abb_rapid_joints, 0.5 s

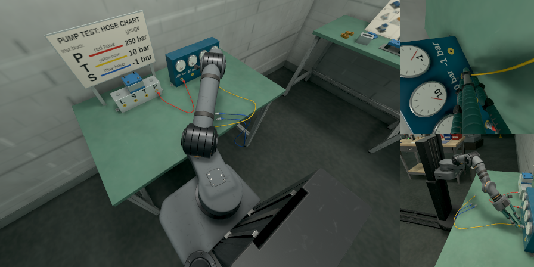R joints 15 33 64 65 78 19 -44, 737 -495 861, 69 -34 -63, -72 -26 -65, 26. Torso joints 695. Base. Camera -4 125 1517, 44 -34 -83, -61 -79 0
MoveAbsJ [14.8,33.0,63.8,65.4,77.8,19.1,-44.4], vmax, fine, tool0;
g_MoveTo 26.2;
Set_torso [695.5];
Set_base [0.0,0.0,0.0];

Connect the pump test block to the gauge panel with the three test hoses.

MoveAbsJ [22.5,23.2,48.4,83.4,56.4,16.1,-29.1], vmax, fine, tool0;
g_MoveTo 33.2;
Set_base [0.1,0.0,0.0];
